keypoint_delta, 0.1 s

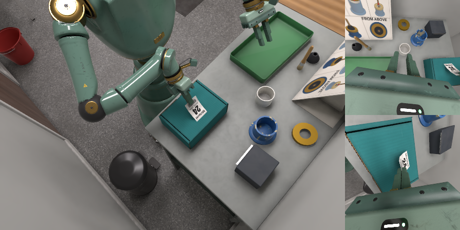R -46 897 439, 35 87 -36, 61 -50 -62, 0. L 241 778 608, 35 74 -57, -86 0 -51, 22. Base. Camera 1053, -12 91 39, 99 13 0

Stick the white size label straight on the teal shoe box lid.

R492515509497503503503499497 L500500500 B500500500
